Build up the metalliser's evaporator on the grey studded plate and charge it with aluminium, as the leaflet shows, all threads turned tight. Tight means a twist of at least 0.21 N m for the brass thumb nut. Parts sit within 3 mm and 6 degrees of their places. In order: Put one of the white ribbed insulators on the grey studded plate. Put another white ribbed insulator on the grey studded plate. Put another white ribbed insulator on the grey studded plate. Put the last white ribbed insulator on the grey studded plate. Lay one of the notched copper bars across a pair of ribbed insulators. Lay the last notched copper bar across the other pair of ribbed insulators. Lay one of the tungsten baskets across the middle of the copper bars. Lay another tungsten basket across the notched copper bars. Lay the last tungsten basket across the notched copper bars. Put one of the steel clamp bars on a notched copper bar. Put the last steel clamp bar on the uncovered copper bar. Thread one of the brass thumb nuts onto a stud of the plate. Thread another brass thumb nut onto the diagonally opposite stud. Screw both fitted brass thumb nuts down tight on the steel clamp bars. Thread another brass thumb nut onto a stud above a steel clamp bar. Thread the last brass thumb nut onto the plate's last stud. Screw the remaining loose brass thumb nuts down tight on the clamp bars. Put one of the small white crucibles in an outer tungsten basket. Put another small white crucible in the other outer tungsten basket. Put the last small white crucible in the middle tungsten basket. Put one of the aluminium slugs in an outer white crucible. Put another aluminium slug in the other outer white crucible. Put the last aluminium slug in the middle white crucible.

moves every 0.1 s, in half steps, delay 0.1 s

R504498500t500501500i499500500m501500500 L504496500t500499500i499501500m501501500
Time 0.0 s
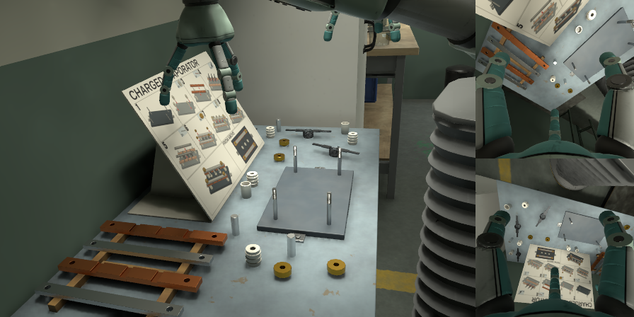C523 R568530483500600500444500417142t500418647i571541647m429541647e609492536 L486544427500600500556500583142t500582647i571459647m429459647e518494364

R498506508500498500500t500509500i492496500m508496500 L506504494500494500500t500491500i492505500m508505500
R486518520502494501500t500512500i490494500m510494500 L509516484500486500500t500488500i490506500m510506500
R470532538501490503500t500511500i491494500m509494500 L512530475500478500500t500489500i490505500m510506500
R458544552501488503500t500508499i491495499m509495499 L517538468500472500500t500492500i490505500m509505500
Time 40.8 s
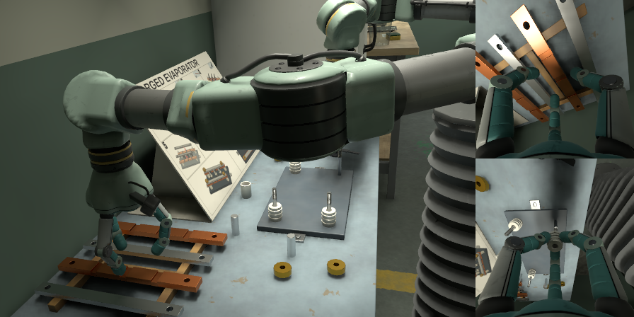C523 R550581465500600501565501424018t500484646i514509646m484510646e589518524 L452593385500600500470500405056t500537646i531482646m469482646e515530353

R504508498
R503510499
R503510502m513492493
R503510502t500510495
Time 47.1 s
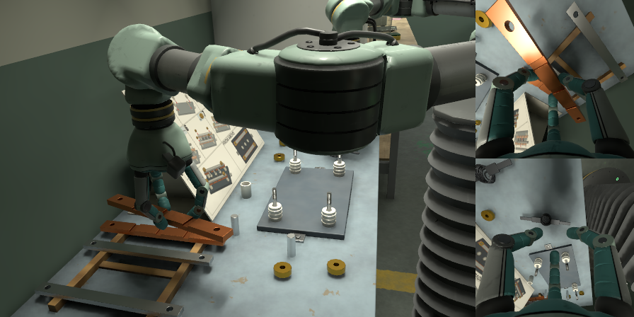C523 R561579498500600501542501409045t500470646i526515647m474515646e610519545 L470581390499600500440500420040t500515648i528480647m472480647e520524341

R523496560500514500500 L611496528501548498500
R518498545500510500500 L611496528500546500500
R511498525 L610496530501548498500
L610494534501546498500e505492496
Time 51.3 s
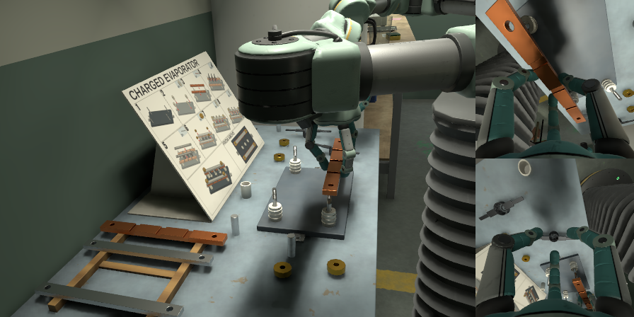C523 R565579509500600501534500406045t500470646i526515647m474515646e620519551 L541585436502600502404501529040t500515648i528480647m472480647e511526371

L502504501
L502504501
L503504499
L503506499
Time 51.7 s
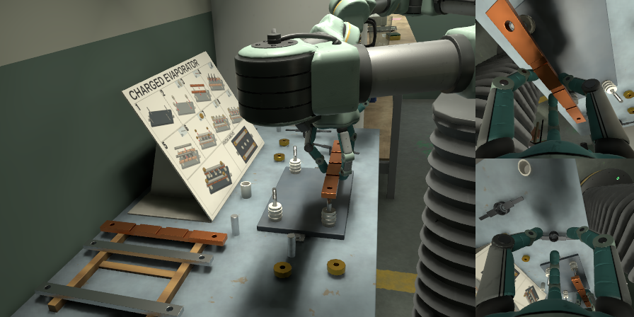C523 R565579509500600501534500406045t500470646i526515647m474515646e620519551 L541587437502600502404501529040t500515648i528480647m472480647e511527372

L503508499
L503510499
L503510499498500499500e500502504
L503494499500500500500e501504503
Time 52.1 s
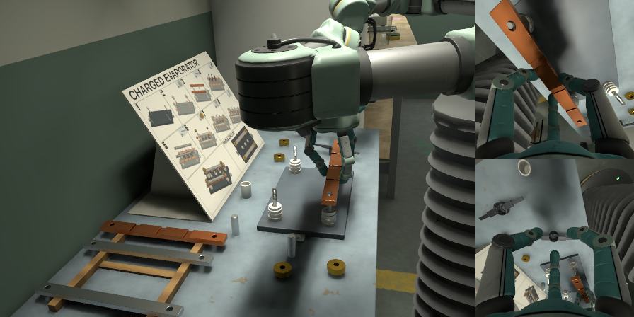C523 R565579509500600501534500406045t500470646i526515647m474515646e620519551 L541589437502600503404501529040t500515648i528480647m473480647e511529371

Le500496504
Lt500494498i499507500m500508500
Lt500492496i499510500m500511499
Lt500489494i498514499m500515498
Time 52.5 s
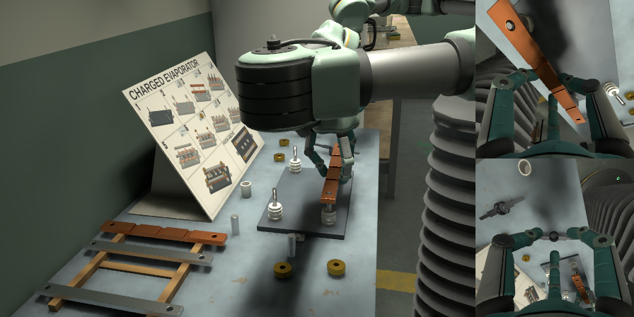C523 R565580509500600501534500406045t500470646i526515647m474515646e620519551 L541589437502600502404502529040t500515648i528480647m472480647e511529371

L502492501500500500500t500483491i497516498m501516496
L500494500t500479489i496517497m502516496
L499496502t500475486i495517495m502516495
L501498503500500500500
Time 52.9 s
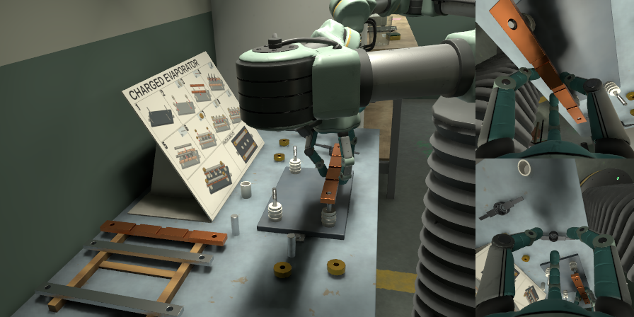C523 R565579509500600501534500406045t500470646i526515647m474515646e620519551 L541589437503600502404502529040t500517648i528483648m472482647e511529372

hold
L502496504t500493498i499502499m501503500
L501496503t500488496i499504499m501505500
L500496500t500484494i499506498m501508500
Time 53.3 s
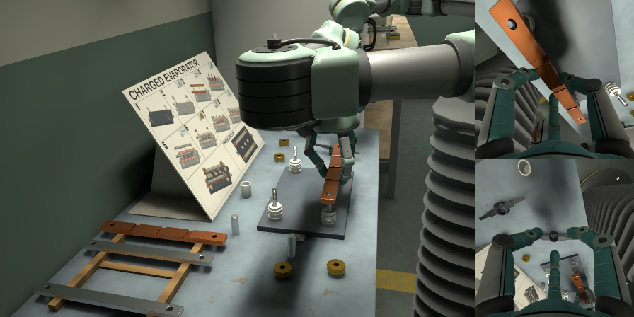C523 R565579509500600501534500406045t500470646i526515647m474515646e620519551 L541589437503600501404502529040t500517648i528482647m472481646e511529372

L500496496t500479492i498509498m501512500
L501496494t500478489i497512497m502515498
Lt500475487i496516497m504517497
L501496498
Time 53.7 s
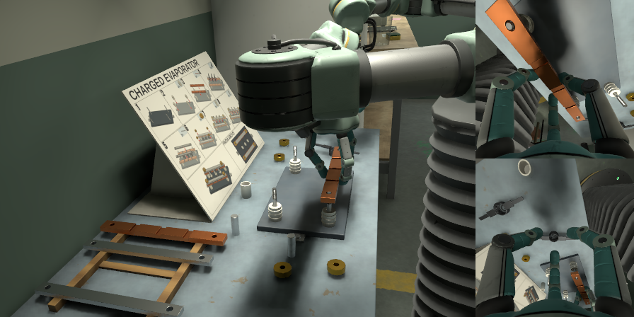C523 R565579509500600501534500406045t500470646i526515647m474515646e620519551 L541589437503600502404502529040t500515649i528480647m472480648e511529371

L499496502
hold
L501494503
L503494502t500496497i499505500m501506498
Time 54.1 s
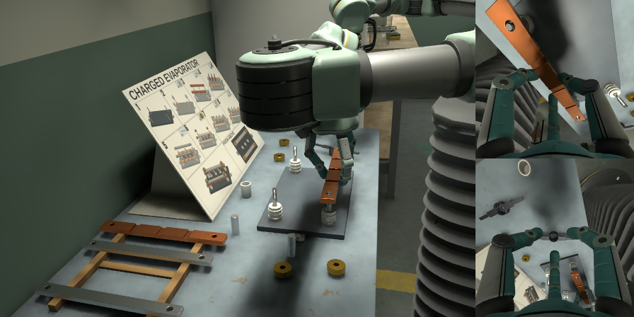C523 R565579509500600501534500406045t500470646i526515647m474515646e620519551 L541589437503600502404502529040t500515649i528480647m472480648e511529371

L506494501t500493495i499508500m500508497
L507494500t500490492i498512499m498511496
Lt500485490i497515498m498514496
Lt500480488i497516497m500515496
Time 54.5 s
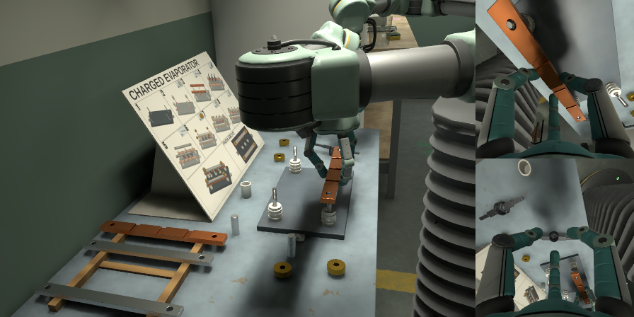C523 R564579509500600501534500406045t500470646i526515647m474515646e620519551 L541589437503600502404502529041t500518648i528482647m471481646e511529372

L500494500t500477488i497517496m502516497
hold
hold
hold
L500498500
